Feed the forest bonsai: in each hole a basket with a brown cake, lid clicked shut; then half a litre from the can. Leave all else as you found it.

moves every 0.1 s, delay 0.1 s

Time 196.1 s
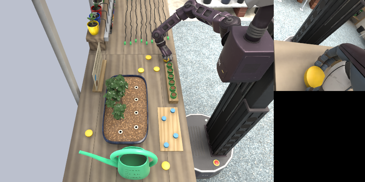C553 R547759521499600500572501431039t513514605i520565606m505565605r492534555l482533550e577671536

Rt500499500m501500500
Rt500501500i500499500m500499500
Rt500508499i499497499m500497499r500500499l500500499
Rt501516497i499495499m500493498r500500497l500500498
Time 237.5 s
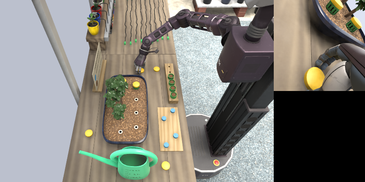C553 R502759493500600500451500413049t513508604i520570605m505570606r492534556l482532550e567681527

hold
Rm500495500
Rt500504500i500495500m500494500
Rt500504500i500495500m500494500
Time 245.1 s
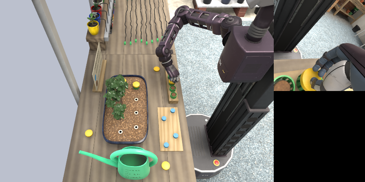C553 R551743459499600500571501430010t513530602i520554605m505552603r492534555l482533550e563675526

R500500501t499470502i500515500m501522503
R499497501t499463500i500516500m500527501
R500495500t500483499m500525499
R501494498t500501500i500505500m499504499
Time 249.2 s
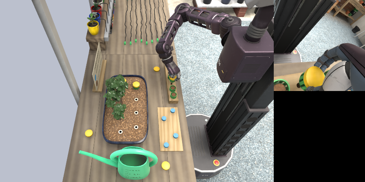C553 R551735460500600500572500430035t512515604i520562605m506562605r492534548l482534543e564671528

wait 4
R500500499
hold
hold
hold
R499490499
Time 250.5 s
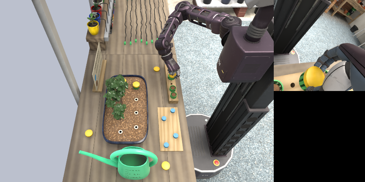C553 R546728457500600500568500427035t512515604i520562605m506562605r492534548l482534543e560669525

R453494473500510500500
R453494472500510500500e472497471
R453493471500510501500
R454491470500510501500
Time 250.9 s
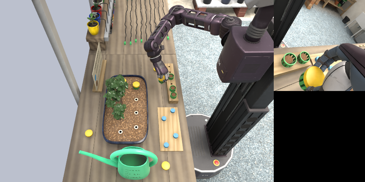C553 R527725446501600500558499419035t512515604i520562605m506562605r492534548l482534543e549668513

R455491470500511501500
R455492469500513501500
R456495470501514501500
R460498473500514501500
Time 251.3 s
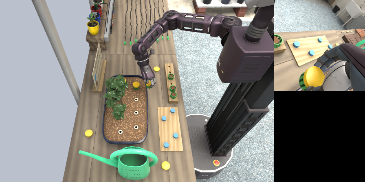C553 R509722434501600500544500410035t512515604i520562605m506562605r492534548l482534543e540669498

R466500477500513501500e487498469
R475501483500511501500
R483500489500507501500
R492500494
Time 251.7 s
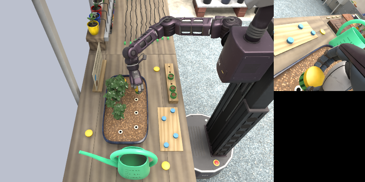C553 R496722426501600500529500404035t512515604i520562605m506562605r492534548l482534543e537668488

hold
hold
R501499499
hold
R501504499501501500500
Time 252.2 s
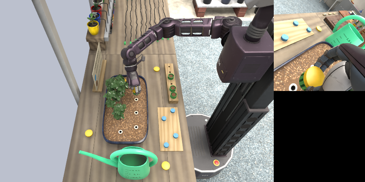C553 R495722425500600500528500404035t512515604i520562605m506562605r492534548l482534543e536668487

R501512499
R501519499
R501522499
R500522499500500501500
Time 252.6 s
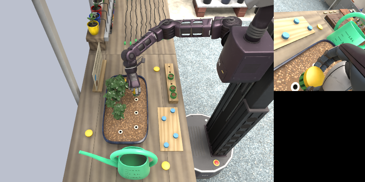C553 R495728425500600500527500404035t512515604i520562605m506562605r492534548l482534543e537672485

R501521499
R501518499
R501516500
R501513500
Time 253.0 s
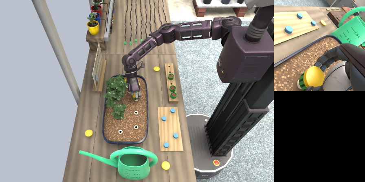C553 R495736425500600500527500404035t512515604i520562605m506562605r492534548l482534543e538677484

R501510499
R501506499t501509499i500496500m500496499
Rt499500500i500499500m500499500
Rt500498500i500502500m500502500
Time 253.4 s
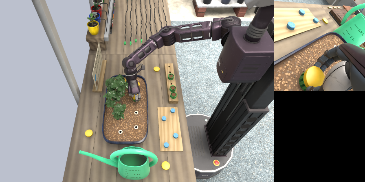C553 R495740425500600500527500404035t512514604i520562605m506563605r492534548l482534543e538679483

Rt500496500i500504500m500504500
Rt500495500i500506500m500506500r500500502l500500501
Rt500496500i500505500m500505500r500498503l500500503
Rt500499500r500499505l500499502
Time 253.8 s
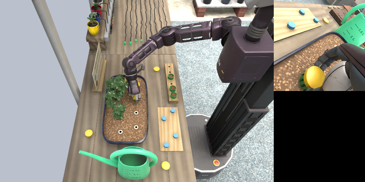C553 R495740425500600500527500404046t512509604i520568605m506568605r492534549l482534544e538679483

Rr500500503l501499505
Rr500500502
Rr500500502
hold
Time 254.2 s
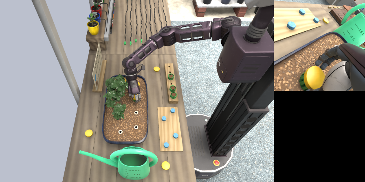C553 R495740425500600500527500404047t512509604i520569605m506569605r492533553l482533549e538679483

Rr500500502l500500501
hold
R501498499t501499500i500501500m500501500
R501490499r500501501
R501480499e496485505
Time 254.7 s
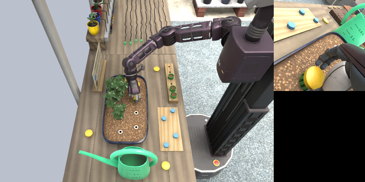C553 R495739425500600500527500404048t513509604i520569605m506570605r492533555l482533550e538678483

R501467499e495478508
R502460501
R509469514500502500500
R517485528500504500500
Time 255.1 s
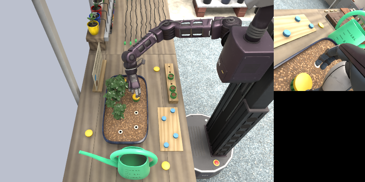C553 R496726427499600501526501403048t513509604i520570605m506570605r492534555l482533550e537670489

R523501539500506500500
R524512543500506499500
R524517544500505499500e526504542
R524516543500505500500e527502539
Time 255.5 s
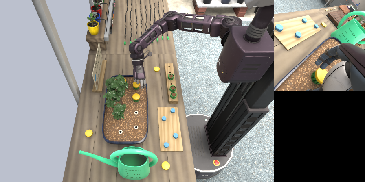C553 R504729444500600500518500402048t513509604i520570605m506570605r492534555l482533550e546670508

R524515544500505500500e530502538
R524514545500505500500e531502535
R524514545500504499500
R523513545500504499500
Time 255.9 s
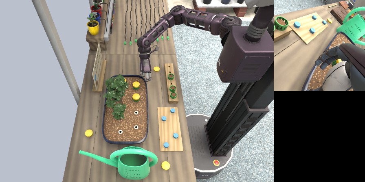C553 R513735462499600500511500401048t513509604i520570605m506570605r492534555l482533550e558671523

R523513545500504499500
R523514545500504500500
R523516544501504500500
R523517543501503500500
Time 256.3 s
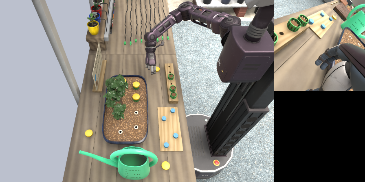C553 R522741481500600500506500400048t513509604i520570605m506570605r492534555l482533550e572671533

R520516538501503500500
R516514532500503500500
R512511523
R508507515500502500500
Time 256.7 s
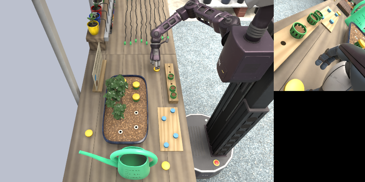C553 R529747496500600500502500400048t513509604i520570605m506570605r492534555l482533550e580672537

R504504507
R501501502e498497500
hold
hold
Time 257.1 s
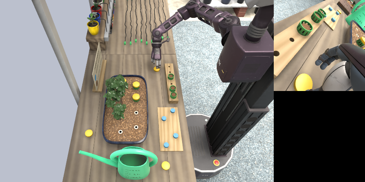C553 R530748497500600500501500400048t513509604i520570605m506570605r492534555l482533550e581671538

hold
R501509499
R500518499501499500500
R500523499
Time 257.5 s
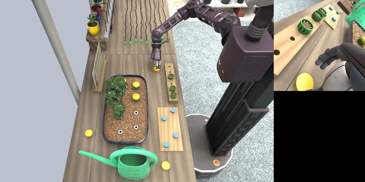C553 R530751497500600500501500400048t513509604i520570605m506570605r492534555l482533550e580672537

R500522499
R500517499500500500500
R500512499
R501506499
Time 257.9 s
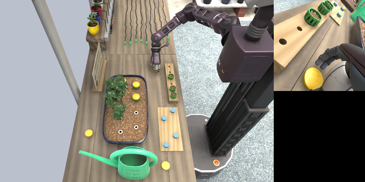C553 R529758497500600500502500400048t513509604i520570605m506570605r492534555l482533550e578676535

R501502499
hold
Rt500505500i500495500m500495500
hold
Rt500505500i500495500m500495500
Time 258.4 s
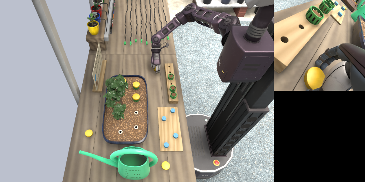C553 R530759497500600501502501400042t513512604i520566605m506567605r492534555l482533550e578677535

Rt500504500i500495500m500495500
Rt500504500i500495500m500495500
Rt500499500i500495500m499500500
Rt500502500i499499500m499498500
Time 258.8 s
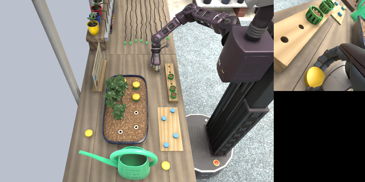C553 R530759497500600501502501400037t513513605i520562605m506564606r492534555l482533550e578677535

R500500499t500510498i499497499m500496498r500500499l500500499
Rt501517497i499495499m500492498r500500497l500500498
Rt501513498i500495499m500494498
Ri499494499m500493498l501500498
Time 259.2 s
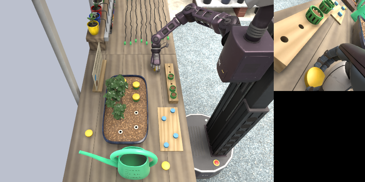C553 R529759497500600501501501400035t513515604i520562605m505563605r492534553l482533548e578677535

Rt500512498r500500498l501500498
Rt500513498r500500498
Rr500500498l500500498
Rr500500498l500500498
Rt501514498i500493499r500500498
R500495499m500492499r499500498l500500498
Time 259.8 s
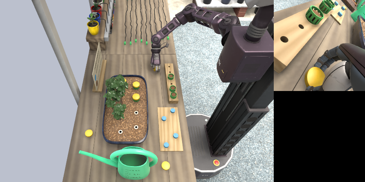C553 R529759497500600501502501400035t513515604i520561605m505563605r492534550l483533545e578677535

R501486499t501515497m500492498r499501498
R505477494l500501499
R512470485l500501499
R519468477
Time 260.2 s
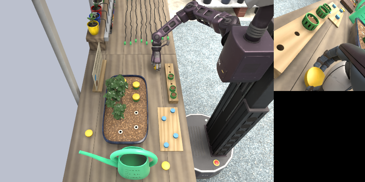C553 R531751495500600501502501400035t513515604i521561605m506563605r491535548l482534544e581672537

R524470471t501517497i499492499m499491498r500501499l500501499
R527473467
R527474465i499492498r500501499
R526476466m500491497
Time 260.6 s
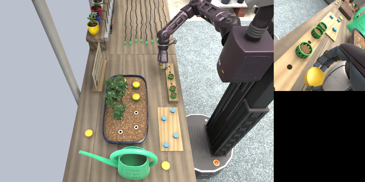C553 R542740483500600501501501400034t513515605i521561606m505563606r491536547l482535543e587667541

R523480469
R519485476
R513490482
R508494489
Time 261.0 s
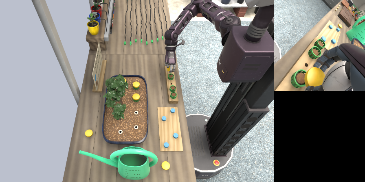C553 R550733473500600501501501400034t513515605i521560605m505563605r491536547l482535543e588666541

hold
R501500498
hold
hold
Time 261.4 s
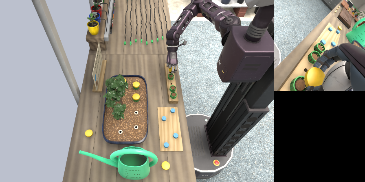C553 R551733472500600501501501400034t513515605i521560605m505563605r491536547l482535543e588666541

R500510499
R500519498e494504498
R500523498499500500500e493506497
R500520498e494506497
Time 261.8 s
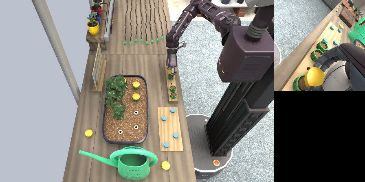C553 R551739472500600500501500400034t513515605i521560605m505563605r491536547l482535543e586667540

R501517499
R501513499
R500509499
R500506499t501513497i499495499m500494498
